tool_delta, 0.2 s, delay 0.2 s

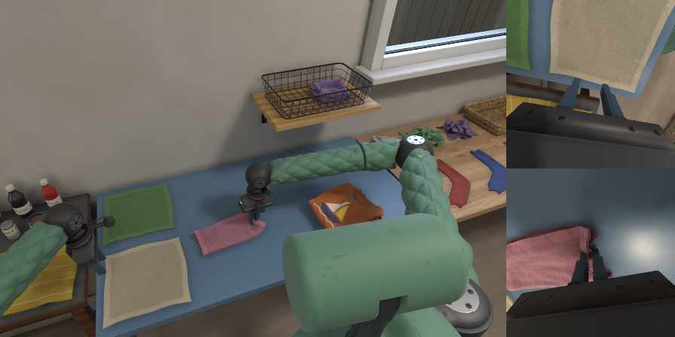R -9 916 811, -9 99 -5, 90 10 43, 9. L -456 830 569, 13 99 5, 34 0 -94, 39. Base. Camera 1714, -1 64 77, 100 1 0

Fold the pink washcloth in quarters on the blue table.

R500499499499500500495 B500500500
